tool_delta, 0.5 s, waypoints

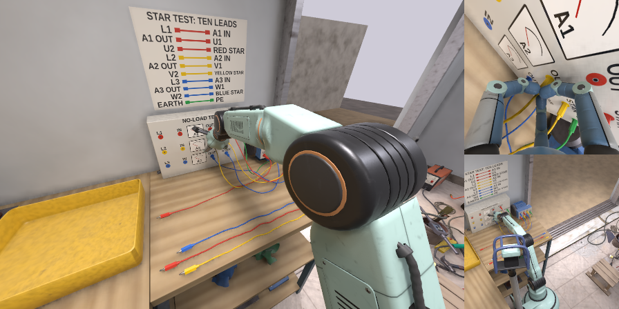R -88 323 629, -30 67 68, 65 -37 66, 3, tips 0 -11 132, 4 2 127, -11 5 133. Base. Head -24 30. Camera 1307, 0 51 86, 100 0 0

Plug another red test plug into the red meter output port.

R495495481502500499518t500493501i511507505m495504500 E500500
